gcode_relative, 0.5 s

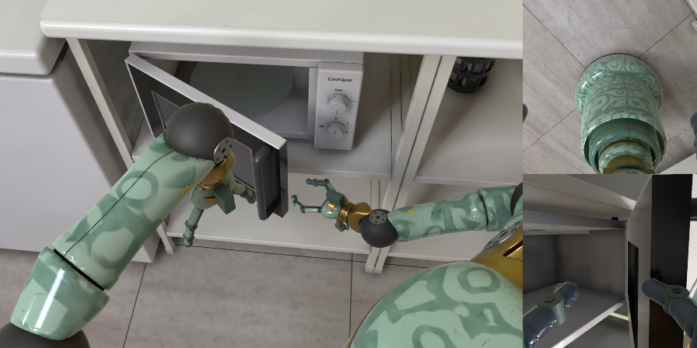R 470 -150 587, 95 19 -25, -21 98 -4, 34, tips 0 -23 97, 0 22 97. L 378 72 855, 0 0 -100, 0 -100 0, 83, tips 0 50 96, 0 -49 97. Camera 75 202 1430, 47 -31 -83, -61 -79 -5

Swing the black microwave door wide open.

T1 G91 G1 X39.2 Y2.2 Z-0.3 A-1.1 B2.6 C12.3 S33.2
T2 G91 G1 X0.0 Y-0.2 Z0.0
